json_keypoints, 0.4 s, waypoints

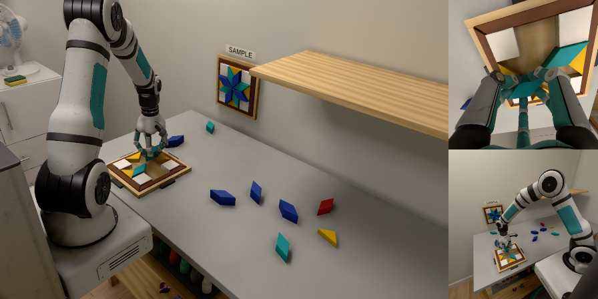R 468 302 64, 0 0 -100, -37 93 0, 36, tips 0 -19 146, 27 -9 146, 17 24 147, -17 24 146, -27 -9 146. Base. Camera -145 -577 722, 64 56 -52, 68 -74 4
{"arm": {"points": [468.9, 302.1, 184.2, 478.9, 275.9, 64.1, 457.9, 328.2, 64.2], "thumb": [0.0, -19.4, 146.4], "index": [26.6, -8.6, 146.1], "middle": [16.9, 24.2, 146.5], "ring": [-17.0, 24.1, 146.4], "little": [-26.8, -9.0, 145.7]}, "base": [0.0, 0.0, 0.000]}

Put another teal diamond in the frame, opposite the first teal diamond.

{"arm": {"points": [470.3, 301.8, 164.4, 478.2, 283.2, 44.3, 462.6, 321.4, 44.5], "thumb": [0.0, -16.8, 145.3], "index": [25.4, -5.2, 145.2], "middle": [13.7, 18.9, 144.2], "ring": [-13.5, 19.1, 144.1], "little": [-24.7, -6.3, 144.7]}, "base": [0.0, 0.1, 0.000]}
